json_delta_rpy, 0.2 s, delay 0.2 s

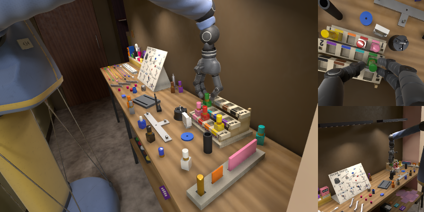R 912 -182 962, -3 3 -100, -47 88 4, 31, tips 0 -27 177, 15 27 178, -15 26 178. Base. Camera 639 -932 1323, 5 89 -45, 98 -12 -13

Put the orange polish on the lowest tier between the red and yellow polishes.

{"arm": {"position": {"x": -19.7, "y": 13.6, "z": 15.3}, "rotation": {"roll": -0.4, "pitch": 0.1, "yaw": 0.5}}}
